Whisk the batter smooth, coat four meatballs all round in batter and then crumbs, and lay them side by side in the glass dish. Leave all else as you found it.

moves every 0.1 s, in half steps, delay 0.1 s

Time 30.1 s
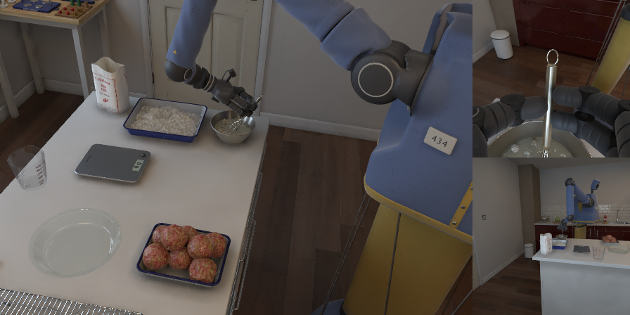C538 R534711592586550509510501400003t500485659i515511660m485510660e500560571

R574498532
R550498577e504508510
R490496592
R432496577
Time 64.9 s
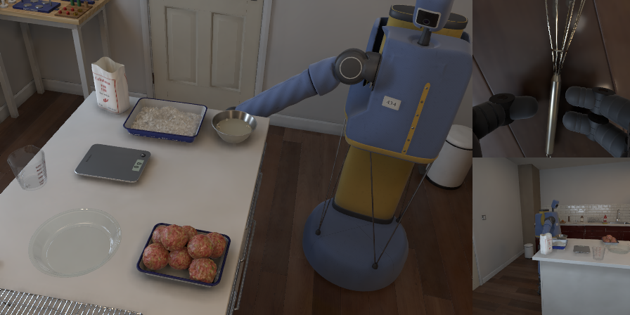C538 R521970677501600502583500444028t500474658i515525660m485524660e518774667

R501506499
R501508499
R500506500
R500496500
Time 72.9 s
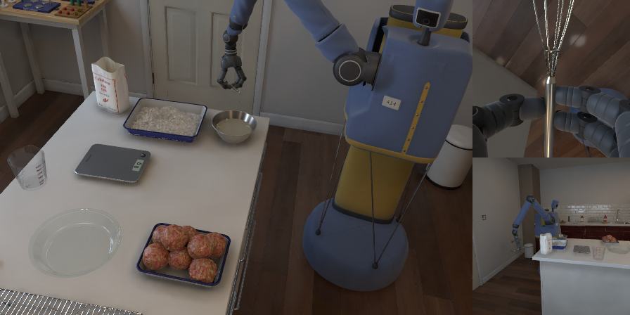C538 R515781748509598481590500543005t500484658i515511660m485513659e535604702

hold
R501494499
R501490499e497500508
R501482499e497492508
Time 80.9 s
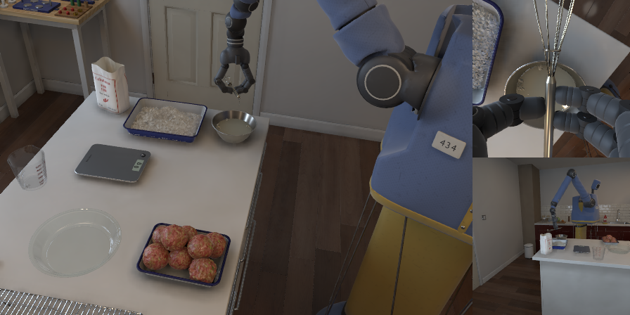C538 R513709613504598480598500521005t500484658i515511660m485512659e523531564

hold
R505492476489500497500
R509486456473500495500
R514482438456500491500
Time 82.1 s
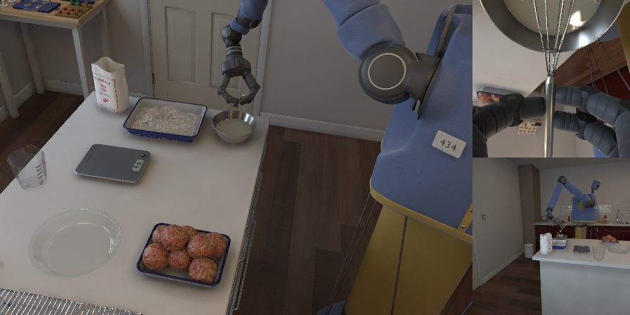C538 R518706586516561422598500521005t500484658i515511660m485512659e543550596

R504544477479500495500
R503538483486498497500
R498528472492500500500
R486522429497500500500
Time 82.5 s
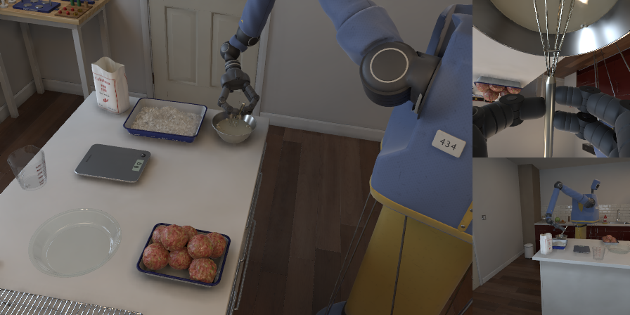C538 R519714582518550415598500521005t500484658i515511660m485512659e546563605

R496516411
R539506442
R574498500500500500500
R575496551
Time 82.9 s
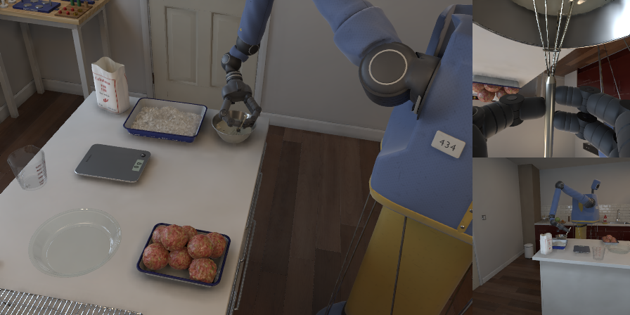C538 R525716571518550415598500521005t500484658i515511660m485512659e540561601

R548496578
R505498588
R465498577
R432498550
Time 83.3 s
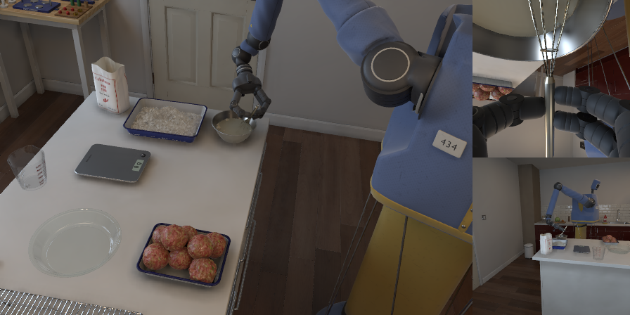C538 R527716588518549415598501521005t500484658i515511659m485512659e548566608

R417498517
R416496480
R430496448i500489493m500492496
R458498422
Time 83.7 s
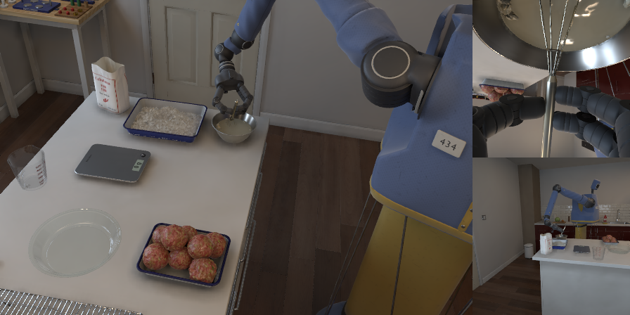C538 R510716586519549415598500522005t500484658i515511660m485511658e547570609

R493498411
R534496416
R567496437
R590496474
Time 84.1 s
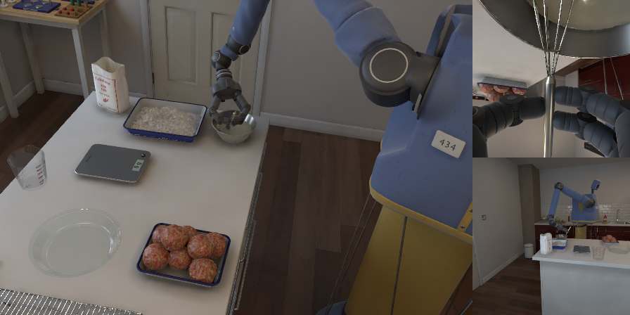C538 R515716570519550415598500521005t500484658i515511659m485512659e540563602

R592496513
R574498554
R545498578
R502498588
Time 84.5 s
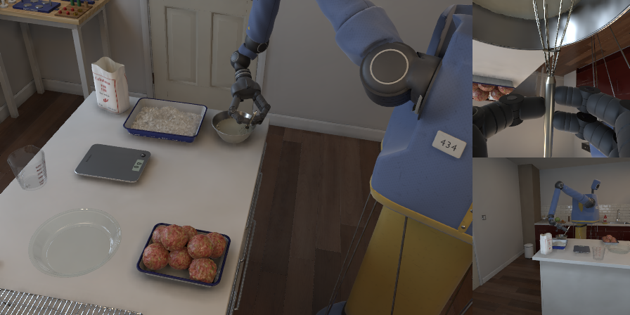C538 R530716579518550415598500521005t500484658i515511659m485512659e544563604

R465498577
R435498550t500510495i500491495
R417496517
R414496481
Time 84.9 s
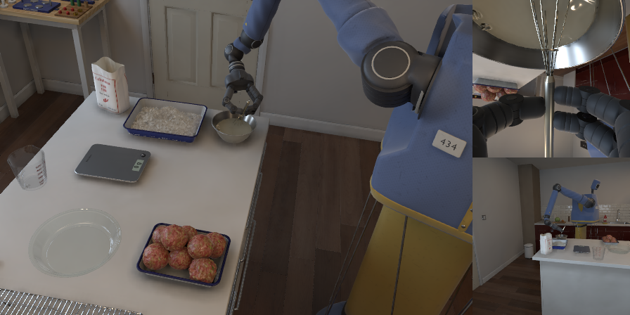C538 R518716591519549415598500522006t500483659i515511660m485512658e550569610

R430498448
R456498421m500493498
R493496411
R537496416
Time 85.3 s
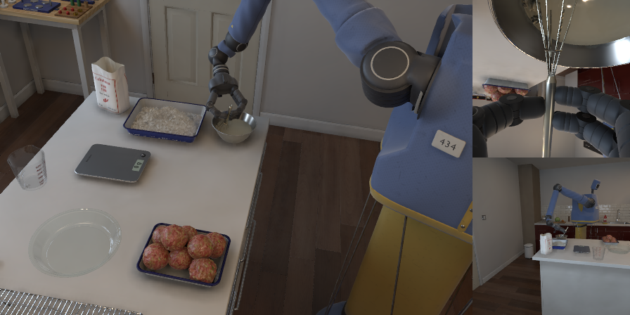C538 R509716577519550415598500522006t500483659i515511659m485512659e543567606

R569496439
R589496475
R590498515
R576498552
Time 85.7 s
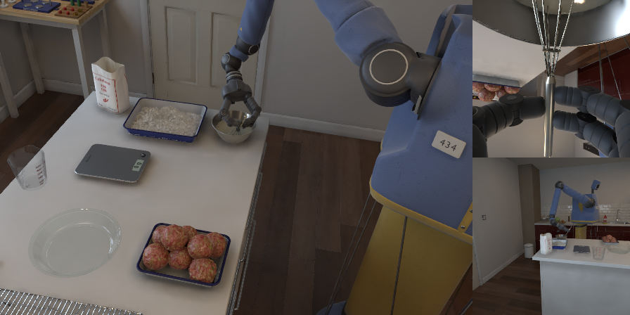C538 R525716571518550415598500521006t500483659i515511659m485512659e541561602

R545498578
R504498586
R465498577
R432496550t500511494m500492495
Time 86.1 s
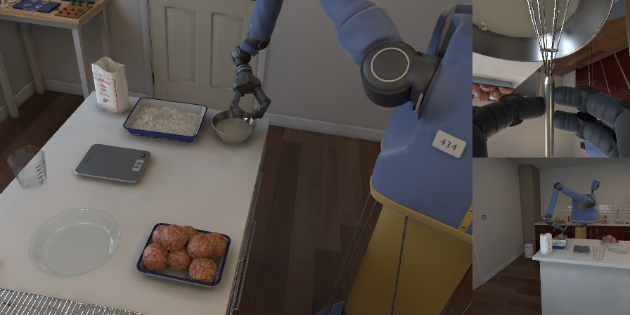C538 R527716588518550415598500521006t500483659i515510659m485512659e549566608

R417496517
R416498480
R430498448
R458496422
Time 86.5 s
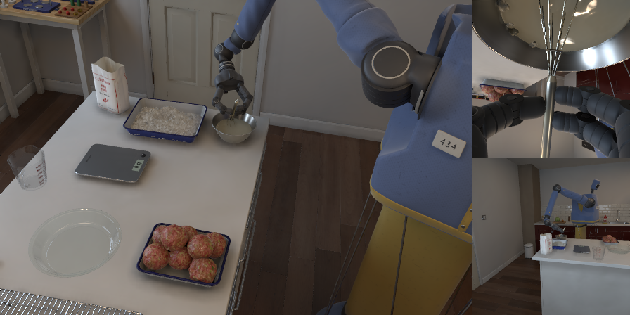C538 R510716586519549415598500522006t500483659i515511660m485511658e548570609

R493496411
R536496415
R567498440
R586498480
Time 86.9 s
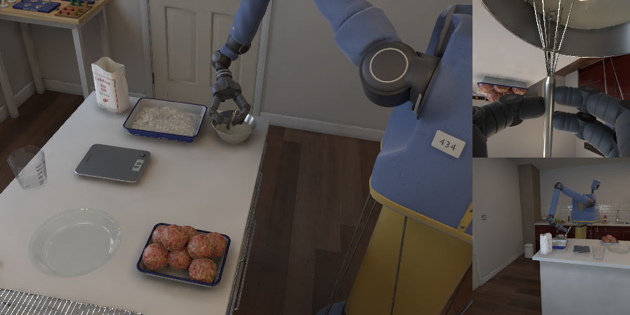C538 R515716570519550415598500521006t500483659i515511659m485512658e541563603

R580496521
R550496554
R522498559
R506498536
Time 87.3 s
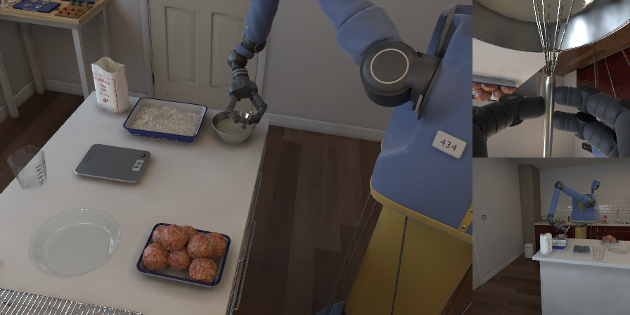C538 R527716579518550415598500521006t500483659i515511659m485512658e545563605

R501498507t500512493i500491496m500493497
hold
hold
hold
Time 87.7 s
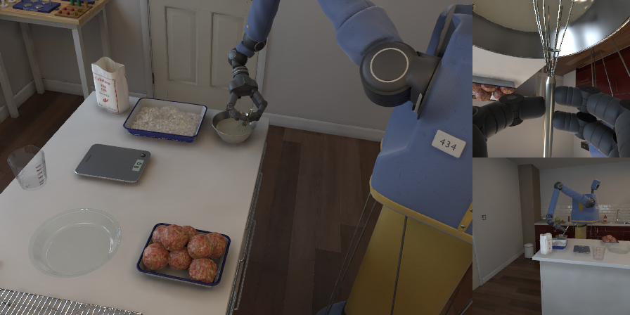C538 R527716580518550415598500521006t500483659i515511659m485512659e545563605

hold
R501498499
hold
hold
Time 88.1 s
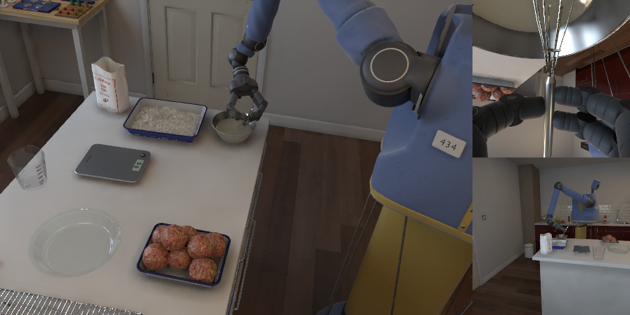C538 R527716580518550415598500521006t500484659i515511659m485512659e545563605

hold
hold
hold
hold
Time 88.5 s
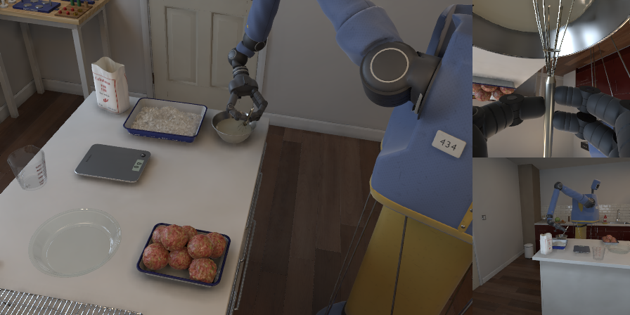C538 R527716580518550415598500521006t500484659i515511659m485512659e545563605

hold
hold
R498496530
R489496559
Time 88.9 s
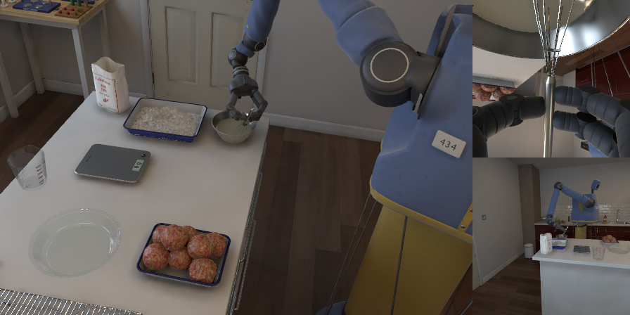C538 R526716582518550415598500521006t500484659i515511659m485512659e546564606

R464498558
R436498534
R419498496
R422498458
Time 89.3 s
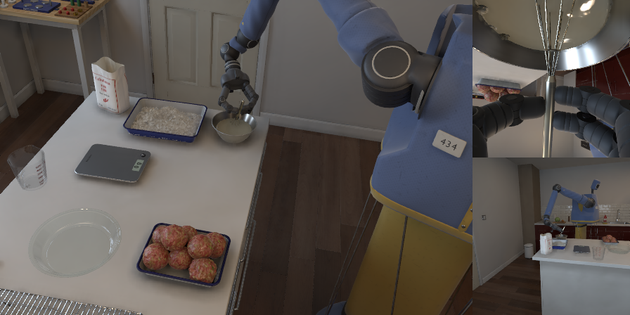C538 R515716590519549415598500521006t500484659i515512660m485512658e550570610

R447498426
R479496410t500512492m500494498
R523496413
R561496430
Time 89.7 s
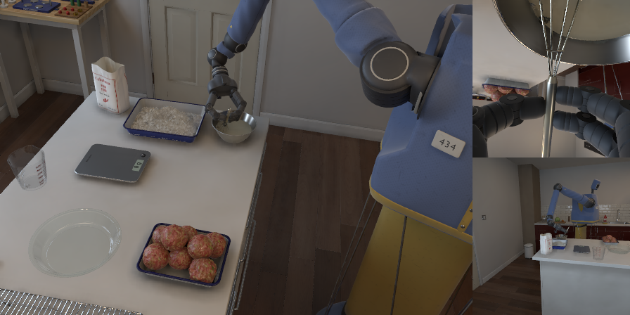C538 R510716574519550415598499521005t500484658i515512660m485512660e543566605

R585496465
R592496502
R581498543
R555498571
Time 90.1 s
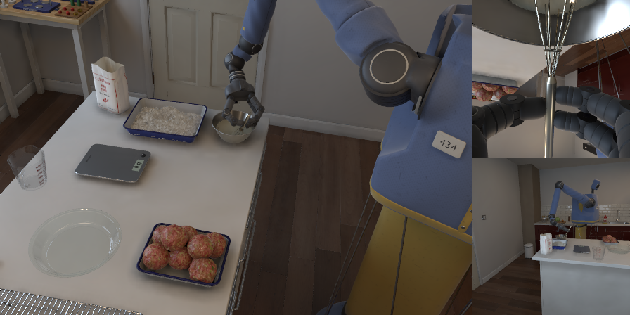C538 R527716573518550415598500521005t500484658i515512660m485513660e543561603

R514498585
R476498583t500511494m500492495
R443498559
R421496530
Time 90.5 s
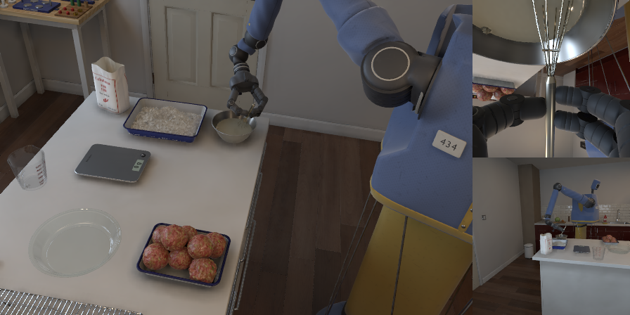C538 R524716590518549415598500521005t500485658i515512660m485513659e550567609

R414496490
R422498458
R447498429
R481498412
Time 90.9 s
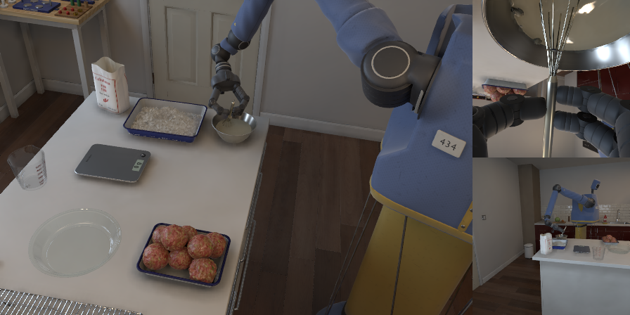C538 R508716583519550415598500522005t500485658i515512661m485512659e547569609

R524496412
R559496429
R585496465
R592496502e497492494
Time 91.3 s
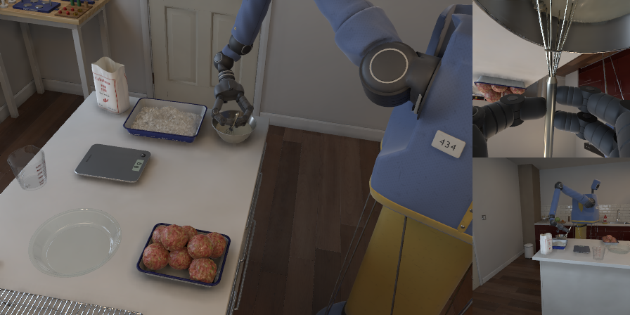C538 R518716569518550415598500521005t500485658i515512660m485513659e542562603

R579498544
R555498571
R515498584
R476498583
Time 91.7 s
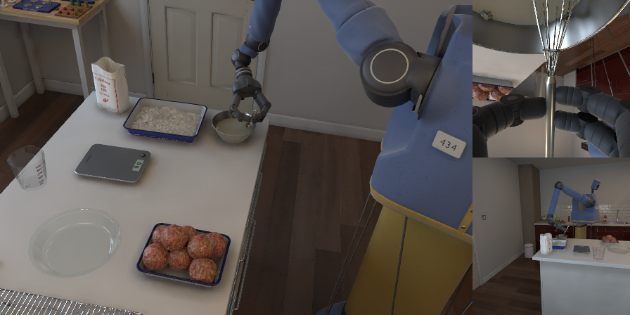C538 R529716582518550415598501521005t500485658i515512660m485513659e547563606

R441498560
R421498530
R414498490
R421496456
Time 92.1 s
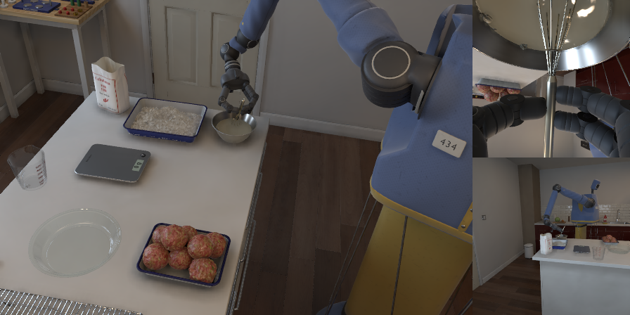C538 R514716590519549415598500521005t500485658i515512661m485513659e550570610

R449496427t500510495i500489493m500492497
R481498412
R523496413
R559496429
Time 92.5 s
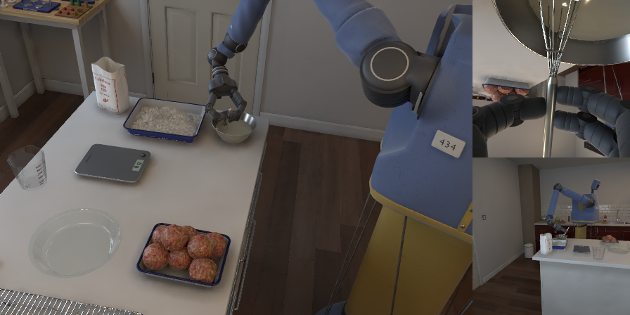C538 R510716574519550415598499521005t500485658i515512660m485513660e543566605

R585496465
R593496501
R581498543
R555498571
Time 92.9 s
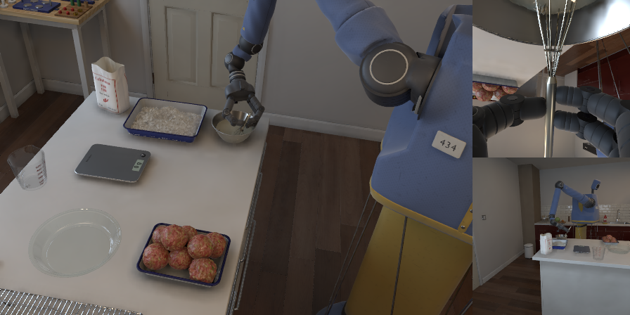C538 R527716573518550415598500521005t500484658i515512660m485513660e543561603

R515498587
R477498584
R441498560
R420498528
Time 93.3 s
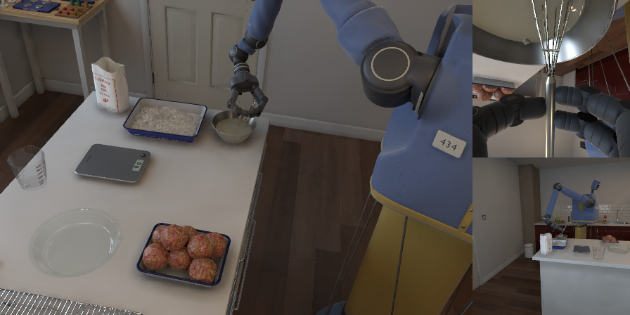C538 R524716590518549415598500521005t500484658i515512660m485513660e550567609

R414496490
R422496458
R449498427
R481498412
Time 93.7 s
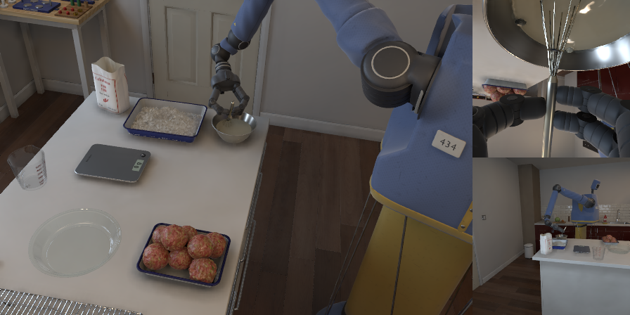C538 R508716583519550415598500522005t500484658i515512660m485512659e547569609

R523496413
R559496429
R583496463
R592496502
